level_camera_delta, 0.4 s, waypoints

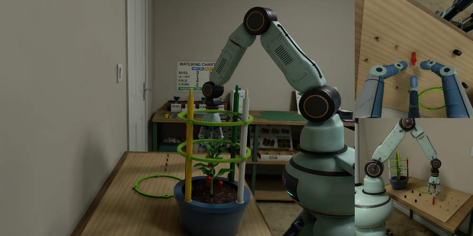R 159 374 1336, -1 100 0, -10 -1 -99, 33, tips 0 -25 147, 21 12 146, -22 13 147. Base. Camera 1257, 0 19 98, 100 -2 0

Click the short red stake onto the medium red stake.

R499539500500500500501t500500500i500501500m500499499 B500500500
